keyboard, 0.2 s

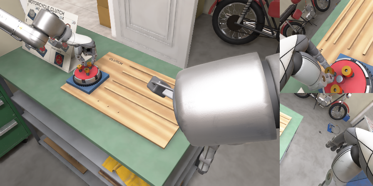R 143 355 220, 0 100 0, 76 0 65, 104, tips 9 -10 133, 25 112 135, 7 113 135, -11 113 131. L -229 569 757, 0 100 1, -90 0 -44, 3, tips 16 -37 134, 17 -65 135, 7 -48 68, -11 -46 61. Camera 659, -1 71 71, 100 2 0

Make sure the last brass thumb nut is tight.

L> x3 thumb -4 32 17 index -7 -32 19 middle 0 0 1 ring 0 1 0
